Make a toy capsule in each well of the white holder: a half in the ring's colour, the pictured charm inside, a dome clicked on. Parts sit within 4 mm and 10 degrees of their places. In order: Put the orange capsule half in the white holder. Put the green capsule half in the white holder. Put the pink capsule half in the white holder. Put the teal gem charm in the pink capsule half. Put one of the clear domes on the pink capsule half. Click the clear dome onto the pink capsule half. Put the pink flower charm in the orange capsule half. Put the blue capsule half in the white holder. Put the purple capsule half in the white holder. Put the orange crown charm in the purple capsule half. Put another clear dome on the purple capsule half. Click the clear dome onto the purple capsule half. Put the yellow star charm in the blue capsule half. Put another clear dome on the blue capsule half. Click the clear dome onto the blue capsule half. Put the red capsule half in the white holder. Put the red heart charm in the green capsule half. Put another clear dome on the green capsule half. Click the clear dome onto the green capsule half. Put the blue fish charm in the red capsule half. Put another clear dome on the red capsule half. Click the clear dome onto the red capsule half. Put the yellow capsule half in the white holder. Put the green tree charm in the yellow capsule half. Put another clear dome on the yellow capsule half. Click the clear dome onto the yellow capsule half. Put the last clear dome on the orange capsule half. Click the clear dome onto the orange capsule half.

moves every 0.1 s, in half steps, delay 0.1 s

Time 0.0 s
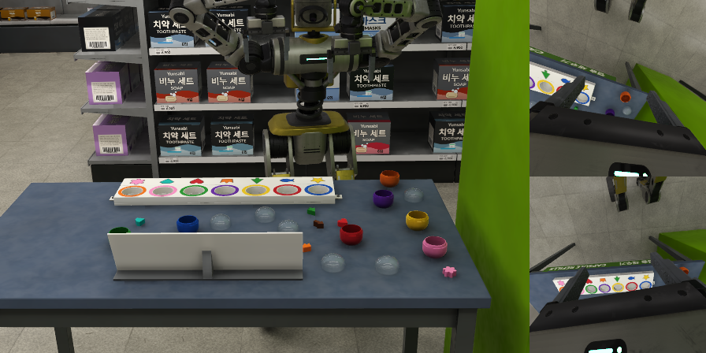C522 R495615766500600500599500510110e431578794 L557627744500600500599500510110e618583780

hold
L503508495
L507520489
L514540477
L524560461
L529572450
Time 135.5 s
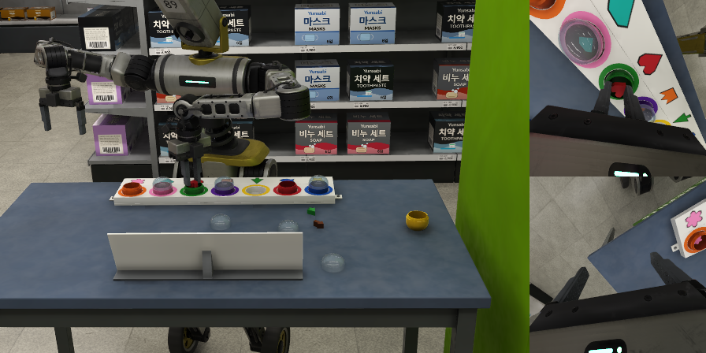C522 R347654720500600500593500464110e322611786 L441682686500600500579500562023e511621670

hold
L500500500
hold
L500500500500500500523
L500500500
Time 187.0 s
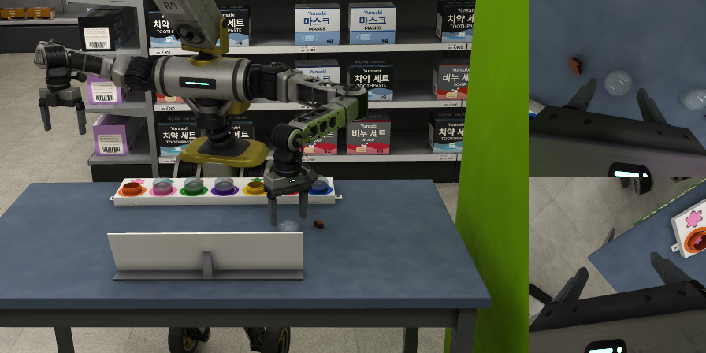C522 R347654720500600500593500464110e322611786 L506688632501600500410501456072e551628688

L500526500
L500514500
L500508500
hold
hold
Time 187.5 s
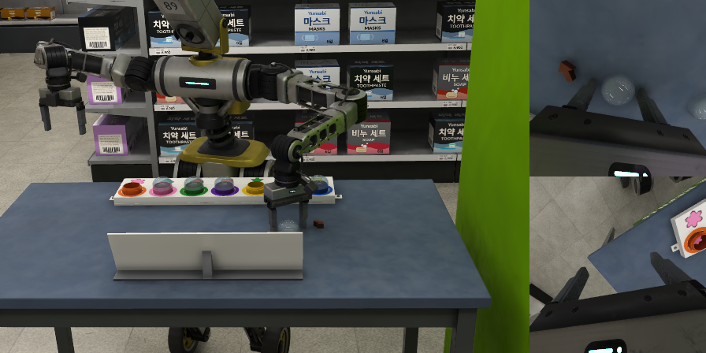C522 R347654720500600500593500464110e322611786 L506693632500600500410501456072e551630688

L500500500500500500477
hold
hold
hold
L500496500
L500482500
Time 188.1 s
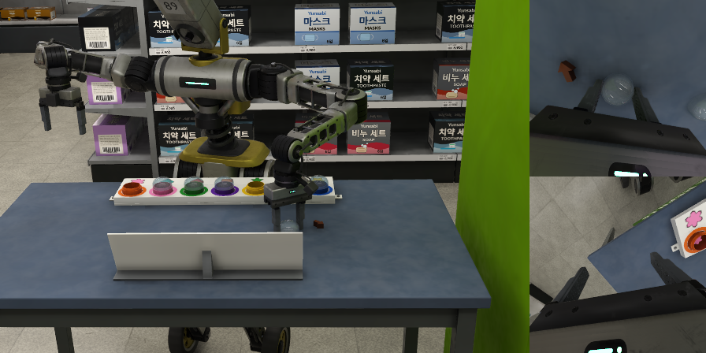C522 R347654720500600500593500464110e322611786 L506693632500600500410500456053e551630688

L499462504
L491438518e512476509
L484424539e513474514
L473438563e521482522
L466460584e523490524
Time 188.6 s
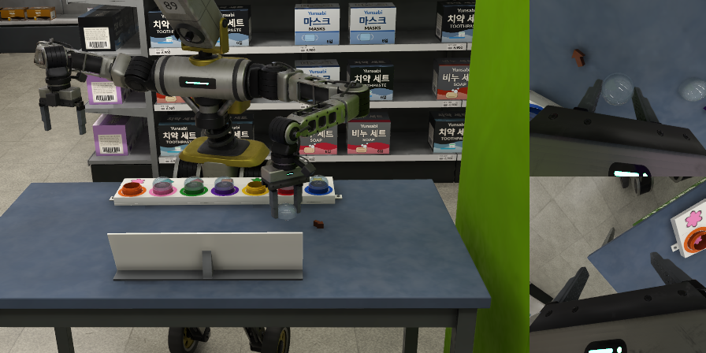C522 R347654720500600500593500464110e322611786 L504681637500600500410500456053e553626690

L461480595e523496524
L460492599e516500519
L458498601e511498513
L458500601
L458502599
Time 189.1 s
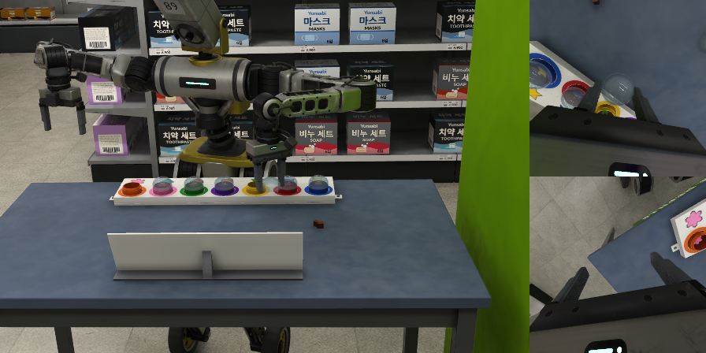C522 R347654720500600500593500464110e322611786 L494675662501600499410500456053e558624696

L462506593
L469514573
L480520546
L490518522
L497510505
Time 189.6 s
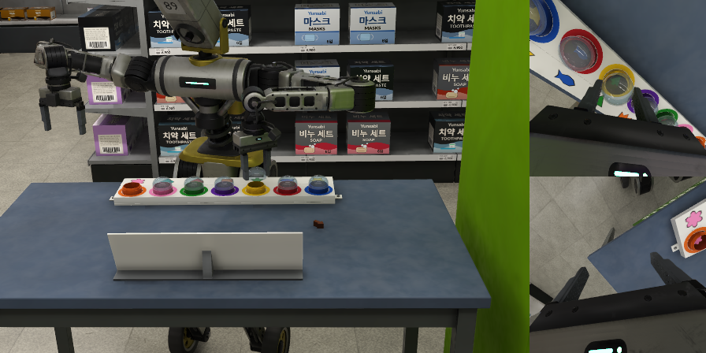C522 R347654720500600500593500464110e322611786 L486678683501600500410501456053e557625694

L500506500
hold
hold
hold
L500510500
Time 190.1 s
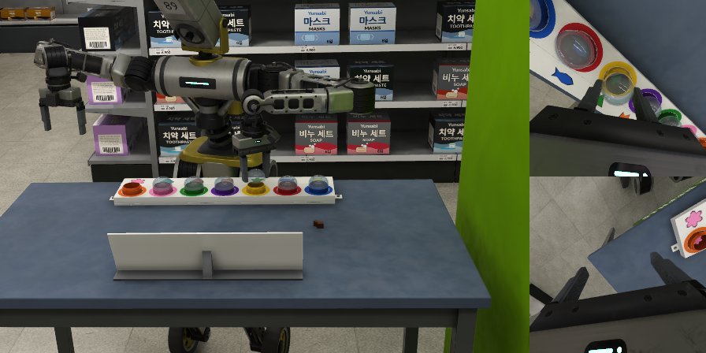C522 R347654720500600500593500464110e322611786 L485679684500600500410500456053e557625694

L500520500
L500522500
L500518500
L500510500
L500504500500500500511
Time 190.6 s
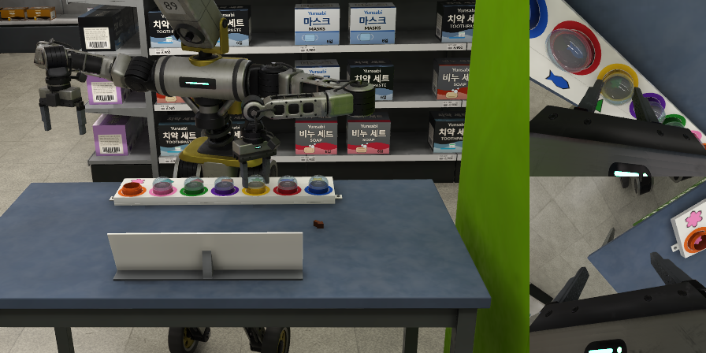C522 R347654720500600500593500464110e322611786 L485684684500600500410501456053e557627694

L500502500
hold
hold
L500496500
L500480500
L500462500
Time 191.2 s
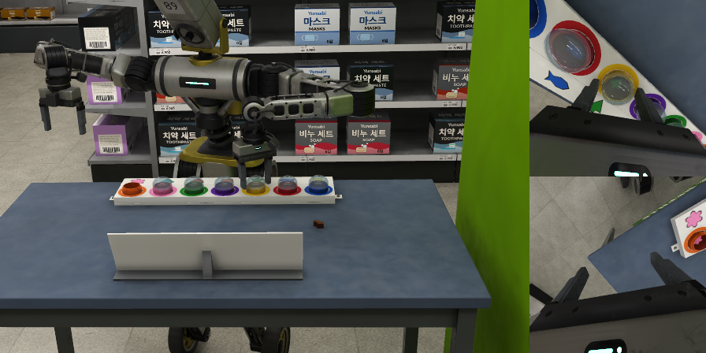C522 R347654720500600500593500464110e322611786 L485684684500600500410501456064e557627694

L500460500
L500470500500500500460
L500486500500500500460
L500500500500500500463
L500510500
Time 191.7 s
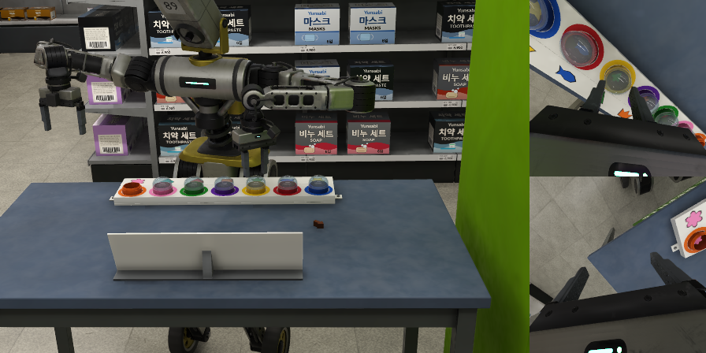C522 R347654720500600500593500464110e322611786 L485676684500600500410500456028e557625694

L500516500
L500518500
L500520500
L500526500
L500530500
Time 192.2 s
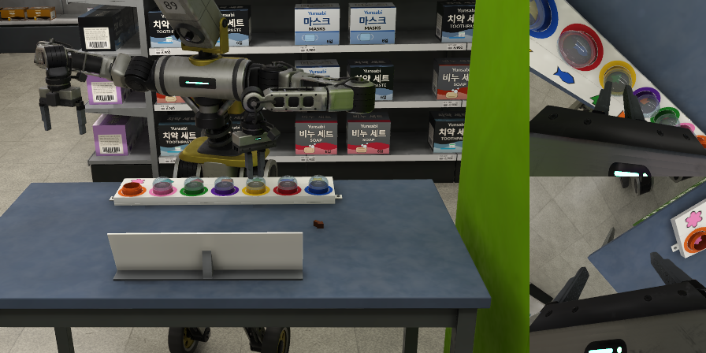C522 R347654720500600500593500464110e322611786 L485677684500600499410500456022e557625694

L500532500
L500534500
hold
hold
Re500500498 L500514500e500496500
L499498498
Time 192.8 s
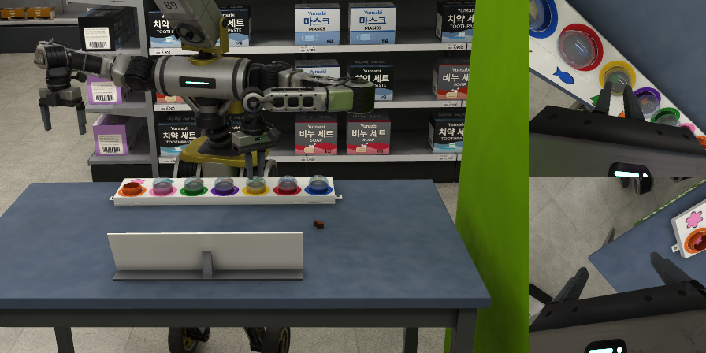C522 R347654721500600500593500464110e322611786 L485678684501600499410500456022e557625694

L498486491
L495478478
L489482448
L482492417
L480500402
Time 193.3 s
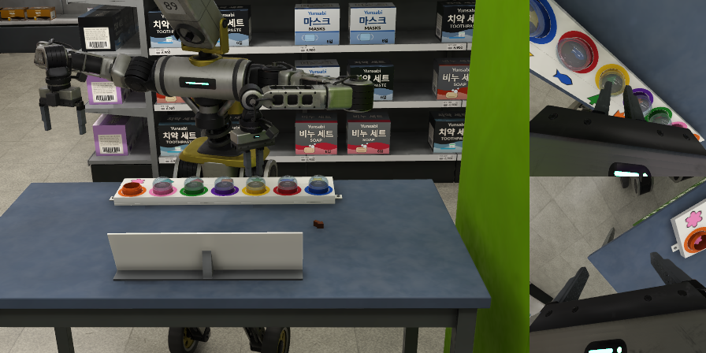C522 R347653720500600500593500464110e322612786 L484674678500600500410500456022e554624692

L479500398500500500540
L477500397498500500540e452496461
L477500397498500500531e450492462
L477500397e445492463
L477500395
